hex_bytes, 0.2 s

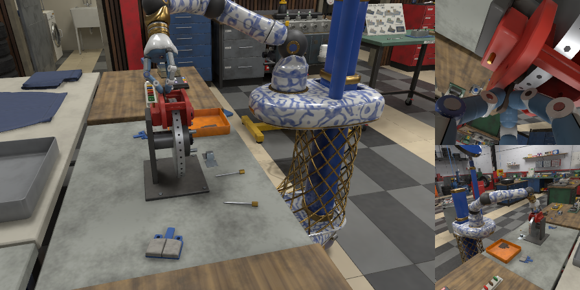R -144 256 837, 13 80 -59, 97 1 23, 1, tips 0 -10 146, 6 5 144, -6 5 144. Base. Camera 1318, 0 46 89, 100 1 0

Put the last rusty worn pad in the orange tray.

7E68067E4800800800F2F800800800800800800800800800800800800
